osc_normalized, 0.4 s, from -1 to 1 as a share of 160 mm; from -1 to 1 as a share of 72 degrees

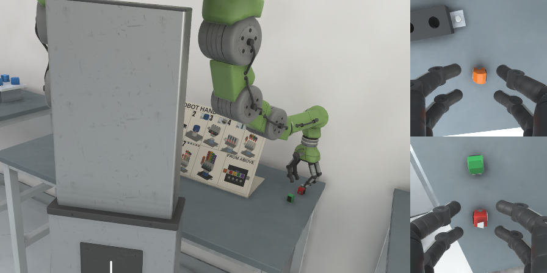R 475 -520 825, -1 0 -100, 62 78 0, 42, tips 19 -29 146, 18 29 147, -18 28 147, -18 -29 146. L 539 324 838, 1 0 -100, -55 -83 0, 42, tips 18 29 146, 18 -29 146, -18 -29 146, -18 28 146. Base. Camera -805 -215 1442, 93 6 -35, 9 -99 9

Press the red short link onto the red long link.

[0.003, -0.005, -0.200, 0.000, -0.004, 0.001, 0.34, 0.000, 0.000, 0.000, 0.000, 0.000, 0.000, 0.000, 0.000, 0.000, 0.000, 0.000, 0.000, 0.007, -0.001, -0.005, 0.000, 0.000, 0.000, 0.32, 0.000, 0.000, 0.000, 0.000, 0.000, 0.000, 0.000, 0.000, 0.000, 0.000, 0.000, 0.000, 0.000, 0.000, 0.000]
